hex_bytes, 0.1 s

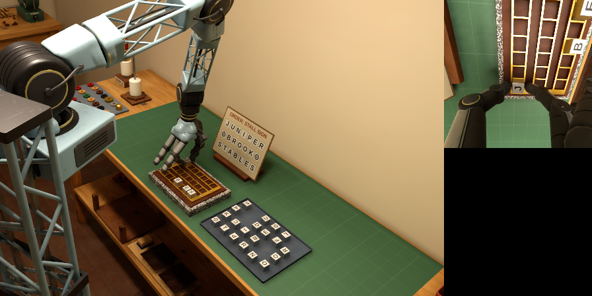R -81 1026 1444, -3 100 -3, -78 -4 -63, 28, tips 0 -27 176, 30 124 158, 0 25 179, -30 120 161. Camera 1094, 3 56 83, 100 -5 0

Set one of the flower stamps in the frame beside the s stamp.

81E80F7B5800800800CF8800800800800800800800800800800800800
